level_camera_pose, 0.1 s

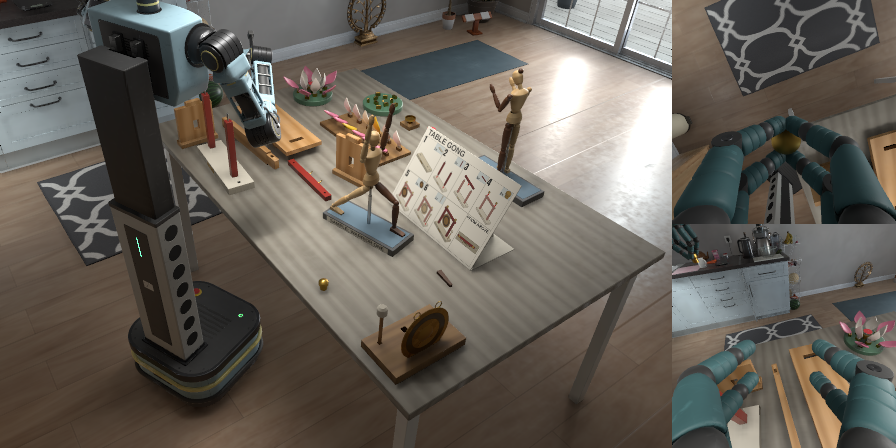R -314 892 2082, -35 41 84, 93 7 35, 54, tips 19 -35 131, 19 35 131, -19 35 131, -19 -35 131. L -804 856 2408, -4 99 15, 97 0 26, 0, tips 19 8 129, 19 -5 130, -19 -4 129, -19 8 130. Base. Camera 1266, 1 62 79, 100 -1 0
R421723770465541584593507535054t500500500i500500500m500500500r500500500 L299714852496599515597500526000t500500500i500500500m500500500r500500500 B500500500

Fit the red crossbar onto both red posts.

R431724768477543587597516518055i500501500m500501500r500499500 Lt499492496i500515492m500514492r500483491
